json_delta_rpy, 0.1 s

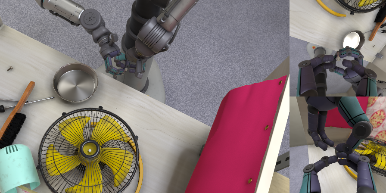R 351 32 174, 59 79 -18, 81 -55 22, 0, tips 0 -7 84, 8 4 85, -8 5 85. L 343 34 189, 7 -29 -95, 27 -92 30, 14, tips 0 13 84, 8 -12 84, -8 -12 84. Camera 778 126 913, -46 -2 -89, -33 93 15

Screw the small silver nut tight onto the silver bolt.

{"left": {"position": {"x": -0.1, "y": -0.2, "z": 0.5}, "rotation": {"roll": -0.1, "pitch": 3.3, "yaw": 11.0}}}
